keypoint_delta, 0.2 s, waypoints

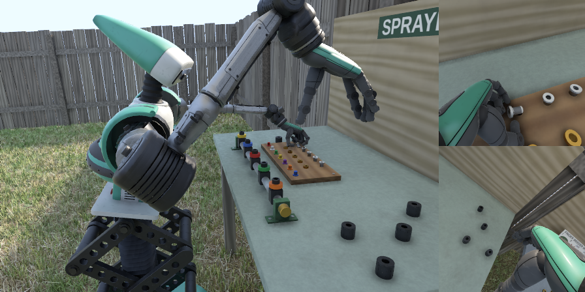R 204 129 552, 1 100 0, 99 -1 11, 96, tips 15 -12 123, 21 106 124, 4 106 125, -13 107 122, -28 104 102. L 360 468 1373, 7 88 -47, -99 0 -14, 21, tips 17 -21 106, 17 -72 108, 6 -44 74, -10 -40 66, -21 -39 60. Base. Camera 485, -1 31 95, 100 5 0

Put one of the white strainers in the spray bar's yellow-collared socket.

R500500500t500500500i500500500 L500500500507500502493500500t500495500i500505500m500500501r499500500l501500500 B500500500
